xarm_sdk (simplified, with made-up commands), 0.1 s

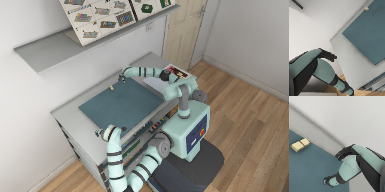R 739 -68 60, 0 0 -100, 95 -32 0, 62, tips 13 2 104, 18 76 105, 3 77 105. L 339 421 196, 0 0 -100, -100 -10 0, 81, tips 13 10 103, 18 -89 104, 3 -90 105. Base. Camera -157 662 1134, 44 -51 -74, -73 -68 3
right.set_servo_cartesian([738.8, -67.6, 60.4, 179.8, 0.1, 71.4])
right.set_gripper_position(649)
right.move_thumb(13.1, 2.4, 104.2)
right.move_index(17.7, 76.4, 105.2)
right.move_middle(3.5, 76.5, 105.1)
left.set_servo_cartesian([338.6, 420.8, 195.6, 180.0, -0.1, -84.4])
left.set_gripper_position(850)
left.move_thumb(12.8, 10.3, 103.3)
left.move_index(17.8, -89.0, 104.3)
left.move_middle(3.4, -89.5, 105.2)
base.move(0.0, 0.0, 0.0)

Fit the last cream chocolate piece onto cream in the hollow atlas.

right.set_servo_cartesian([738.5, -67.6, 60.7, 179.9, 0.0, 71.4])
right.set_gripper_position(650)
right.move_thumb(13.0, 2.5, 104.2)
right.move_index(17.8, 77.1, 105.2)
right.move_middle(3.4, 76.6, 105.1)
left.set_servo_cartesian([338.2, 420.8, 195.8, 180.0, 0.0, -84.4])
base.move(19.4, 46.8, 0.1)
